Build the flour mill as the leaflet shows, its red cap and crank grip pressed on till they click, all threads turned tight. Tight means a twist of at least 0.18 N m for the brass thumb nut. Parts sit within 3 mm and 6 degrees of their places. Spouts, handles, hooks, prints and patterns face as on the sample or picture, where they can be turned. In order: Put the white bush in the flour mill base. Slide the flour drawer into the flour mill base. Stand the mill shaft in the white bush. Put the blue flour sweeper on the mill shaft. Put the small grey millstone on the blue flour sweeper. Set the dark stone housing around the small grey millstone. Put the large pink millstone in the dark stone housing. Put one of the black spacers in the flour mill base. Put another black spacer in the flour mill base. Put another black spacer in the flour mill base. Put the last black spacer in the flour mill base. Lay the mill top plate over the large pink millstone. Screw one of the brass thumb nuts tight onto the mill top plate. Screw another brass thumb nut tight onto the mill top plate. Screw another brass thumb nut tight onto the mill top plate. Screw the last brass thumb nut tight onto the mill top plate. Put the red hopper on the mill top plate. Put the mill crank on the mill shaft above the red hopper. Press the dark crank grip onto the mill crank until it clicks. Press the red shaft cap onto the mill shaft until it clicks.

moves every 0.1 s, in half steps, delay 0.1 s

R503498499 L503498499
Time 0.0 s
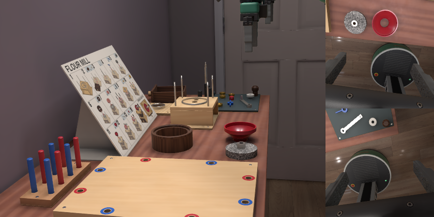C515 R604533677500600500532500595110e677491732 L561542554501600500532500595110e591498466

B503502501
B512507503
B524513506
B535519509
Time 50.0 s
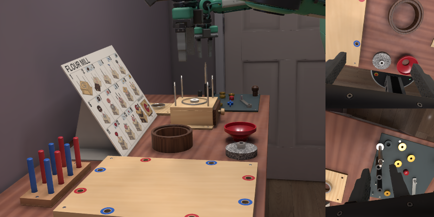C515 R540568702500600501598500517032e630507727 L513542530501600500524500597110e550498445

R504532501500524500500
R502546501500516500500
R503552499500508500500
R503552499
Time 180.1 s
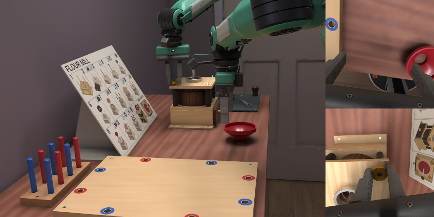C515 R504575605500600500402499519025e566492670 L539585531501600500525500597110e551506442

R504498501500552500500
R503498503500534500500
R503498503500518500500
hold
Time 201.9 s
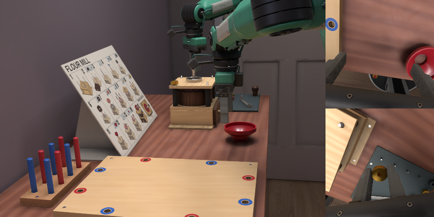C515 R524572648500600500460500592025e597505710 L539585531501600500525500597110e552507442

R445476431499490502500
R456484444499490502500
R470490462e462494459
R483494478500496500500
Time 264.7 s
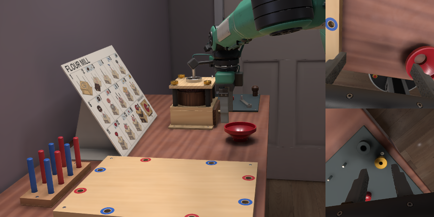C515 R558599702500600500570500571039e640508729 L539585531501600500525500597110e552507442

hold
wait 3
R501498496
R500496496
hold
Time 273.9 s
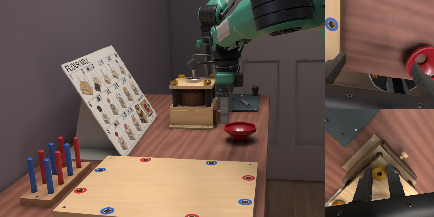C515 R539574626499600500558500419024e588488699 L539585531501600500525500597110e551506442

R505502504501614498500
R506502502501616498500
R506502502501614498500e494484487
R506502502501614498500
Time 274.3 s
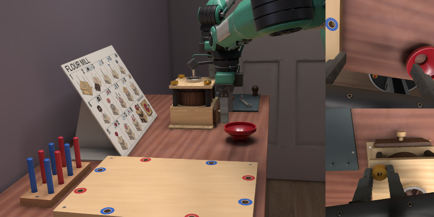C515 R539574626499600500479500402024e588485698 L539585531501600500525500597110e552507442

R506502502501614498500
R506502502500616500500
R506502502500616500500e497478486
R504502501501614498500
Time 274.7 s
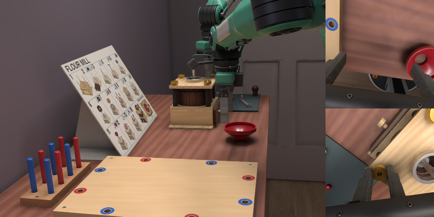C515 R539574626499600500414499450024e588481696 L539585531501600500525500597110e552507442

R504502501501610498500
R504502501500588500500
R504502501500562500500
R504502501500532500500
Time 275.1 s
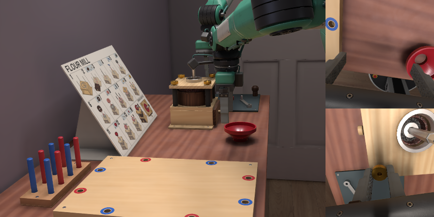C515 R539574626499600500403499522024e588477694 L540585531501600500525500597110e551507442

R504502501500512500500
hold
hold
R502498501
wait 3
R504500501500472500510
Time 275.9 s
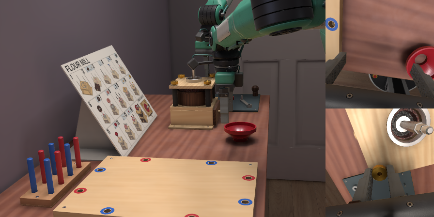C515 R539574626499600500407499536024e588476693 L539585531501600500525500597110e552507442

R504502501500442500508
R502500501500416500500
R502498501500398500500
R502500501500388500500e497520507
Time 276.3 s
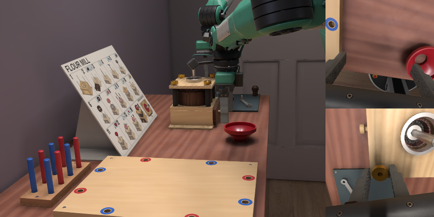C515 R539574626499600500400499500032e588479695 L539585531501600500525500597110e552507442

R502500501500386500500
R502498501500386500500
R502498501500386500500e498518506
R504498501500388500500
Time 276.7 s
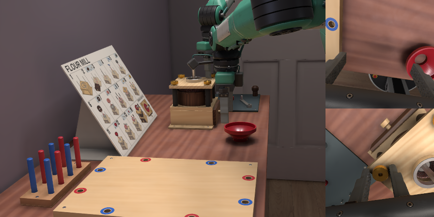C515 R539575626500600500433500426032e588483697 L539585531501600500525500597110e552506442

R504500500500388500500
R503500499500388500500e498518506
R502498501500388500500
R502498501498386499500e499514504
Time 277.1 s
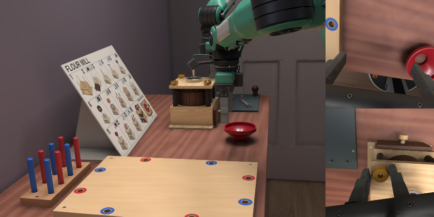C515 R539575626500600501508501400032e588486698 L539585531501600500525500597110e552507442

R502500501498386499500
R502498501500388500500
R502498501500388500500e499514504
R502498501498388499500
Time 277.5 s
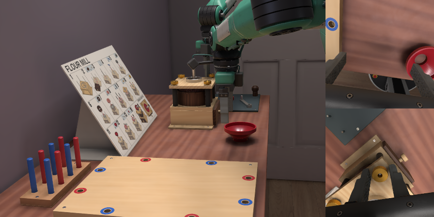C515 R539575626500600501579501439032e588489699 L539585531501600500525500597110e552507442

R502498501498386499500e500512504
R502500501499388502500
R504500501499388502500
R504498501500388500500e496510499
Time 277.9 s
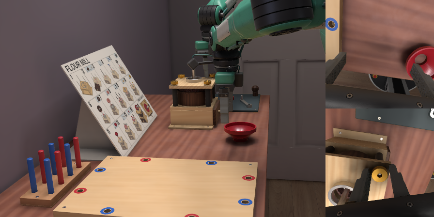C515 R539575626499600500598500517032e588492700 L539585531501600500525500597110e552507442

R503498499500386500500
R501498498500386500500
R502500501500388500500e499508502
R502498501500386500500
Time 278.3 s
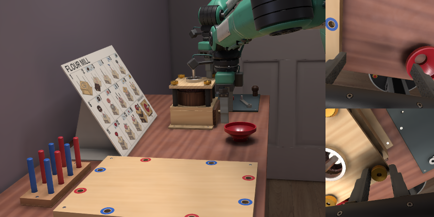C515 R539575626499600500554500584032e588494701 L539585531501600500525500597110e552507442

R502498501500388500500
R502498501500388500500e496510499
R502500501500390500500
R504498501500406500500
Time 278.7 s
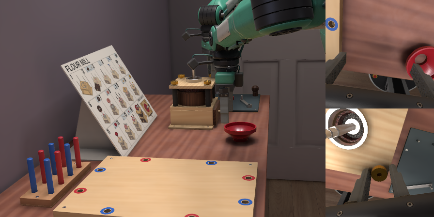C515 R539575626500600500474500597032e588496702 L539585531501600500525500597110e552507442

R504498501500426500500
R502498501500450500500e498502499
R502500501500466500500
R502498501500482500500
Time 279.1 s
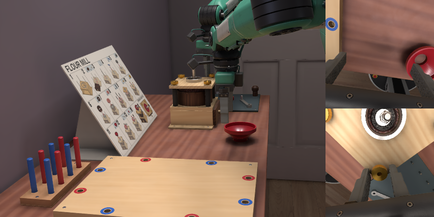C515 R539575626500600500427499568032e588497702 L539585531501600500525500597110e552506442

hold
hold
hold
R503500499500528500468
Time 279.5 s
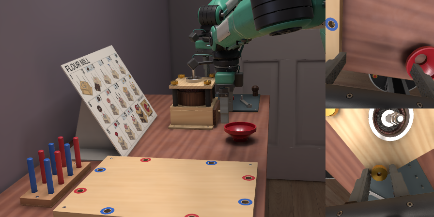C515 R539574626500600500422500562032e588497702 L539585531501600500525500597110e551506442

R503500499500558500500
R502498501500586500500e498490495
R502498501500604500500
R502498501502612501500
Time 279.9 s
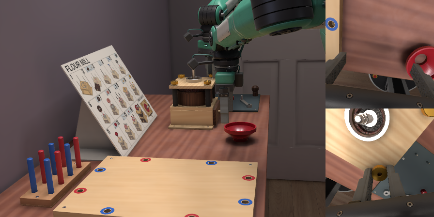C515 R539575626500600500459500591025e588496702 L539585531501600500525500597110e551506442

R502498501502612501500
R501498503500612500500e498492495
R501498503500612500500
R501498503502612501500
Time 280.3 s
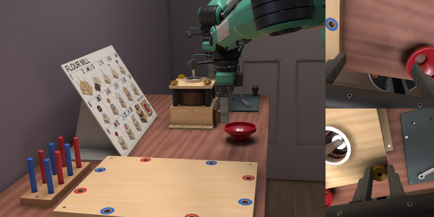C515 R539575626500600500539500592025e588495701 L539585531501600500525500597110e552507442

R501498503502614501500e499490497
R503498503502614501500
R503498503502614501500e497486492
R503498503502614501500
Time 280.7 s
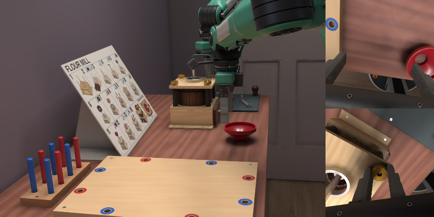C515 R539575625499600500594501534025e588493701 L539585531501600500525500597110e552507442

R503498503502614501500
R503498503501614498500e497488492
R505498504501612498500
R505498504501614498500
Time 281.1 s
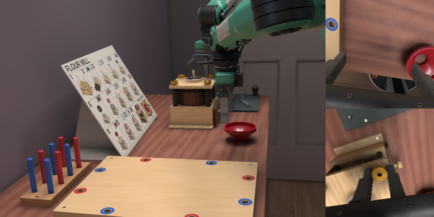C515 R539575625499600500588501453025e588490700 L539585531501600500525500597110e551507442

R505498504501612498500
R505498504501614498500e497486492
R505498504501612498500
R506498502501614498500
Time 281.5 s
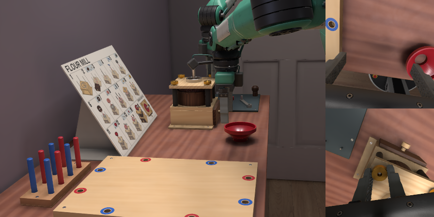C515 R539575626499600500525500403025e588488699 L539585531501600500525500597110e552507442

R506498502501614498500e497484490
R506498502501612498500
R506498502500614500500
R506498502500614500500e497484490
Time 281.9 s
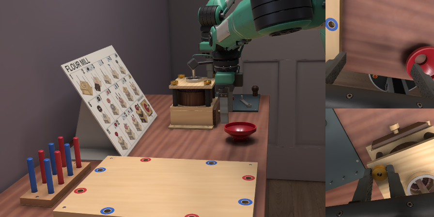C515 R539575626499600500445500416025e588484697 L539585531501600500525500597110e552507442

R506498502500612500500
R504498501500614500500
R504498501500610500500e498482488
R504498501500594500500
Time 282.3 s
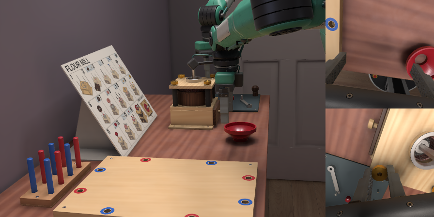C515 R539575626499600500401499483025e588481696 L539585531501600500525500597110e552506442

R504498501500576500500
R504498501500552500500
R504498501500534500500
R504498501500518500500
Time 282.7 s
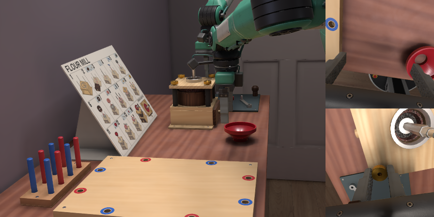C515 R539575626499600500405499532025e587478694 L539585531501600500525500597110e552507442

hold
hold
R502498501500472500510
R502498501500442500507
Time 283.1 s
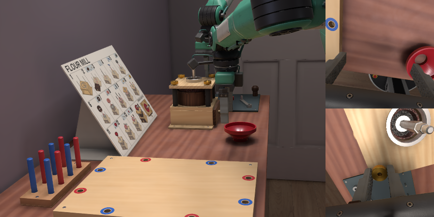C515 R539575626499600500406499535026e587477694 L539585531501600500525500597110e552507442

R502498501500414500500e498516506
R504500501500396500500
R502498501500390500500
R502498501500388500500e497518507
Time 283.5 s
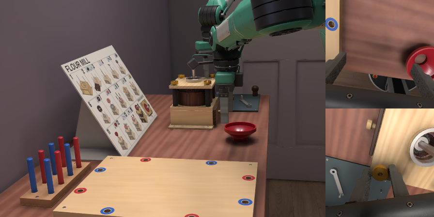C515 R539575626499600500404500470032e588480695 L539585531501600500525500597110e552507442

R502500501500388500500
R502500501500386500500
R504500501500386500500e500518506
R502498501500388500500
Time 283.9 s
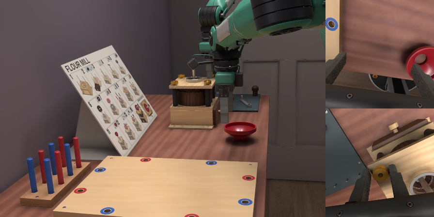C515 R539575626500600501457500410032e587484697 L539585531501600500525500597110e551506442

R503498499500386500500
R503498499498388499500e500514506
R502498501498386499500
R502498501500386500500
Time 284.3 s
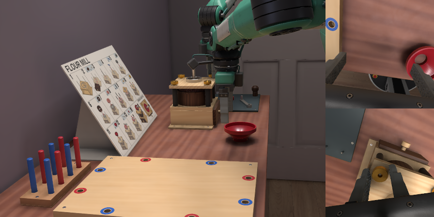C515 R539575626500600500538500407032e588487699 L539585531501600500525500597110e552507442

R502500501500388500500e499514504
R504500501500388500500
R502498501500386500500
R502498501498386499500e497512501
